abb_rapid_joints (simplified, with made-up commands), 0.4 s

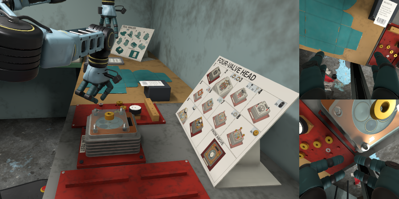R joints 27 76 -39 131 -99 88 15, 333 -260 911, -8 12 -99, -83 -55 0, 18, tips 19 -17 109, 19 17 109, -19 17 109, -19 -17 109. L joints 104 32 -90 84 -79 98 -37, 517 134 1090, 0 0 -100, 0 -100 0, 112, tips 19 66 131, 19 -66 131, -19 -66 131, -19 66 131. Torso joints 715. Base. Camera 155 -934 1213, 47 80 -38, 87 -48 7
T_ROB_R: MoveAbsJ [26.7,75.6,-38.7,131.2,-99.2,88.0,15.2], v10, fine, tool0;
T_ROB_R: g_MoveTo 18.4;
T_ROB_R: Set_thumb [18.6,-17.4,109.1];
T_ROB_R: Set_index [18.6,17.2,109.3];
T_ROB_R: Set_middle [-18.6,17.3,109.1];
T_ROB_R: Set_ring [-18.6,-16.9,109.0];
T_ROB_L: MoveAbsJ [103.6,31.7,-89.9,83.5,-79.3,98.4,-37.4], v10, fine, tool0;
T_ROB_L: g_MoveTo 111.7;
T_ROB_L: Set_thumb [18.6,66.1,131.0];
T_ROB_L: Set_index [18.6,-66.1,131.0];
T_ROB_L: Set_middle [-18.6,-66.1,131.0];
T_ROB_L: Set_ring [-18.6,66.1,131.0];
Set_torso [715.1];
Set_base [0.0,0.0,0.0];

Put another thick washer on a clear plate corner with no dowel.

T_ROB_R: MoveAbsJ [34.5,50.5,-51.8,116.5,-114.8,96.3,-4.1], v300, fine, tool0;
T_ROB_R: Set_thumb [18.6,-17.4,109.0];
T_ROB_R: Set_index [18.6,17.3,109.5];
T_ROB_R: Set_middle [-18.6,17.3,108.6];
T_ROB_R: Set_ring [-18.6,-16.9,108.6];
T_ROB_L: MoveAbsJ [103.6,31.8,-89.9,83.8,-79.3,98.4,-37.3], v10, fine, tool0;
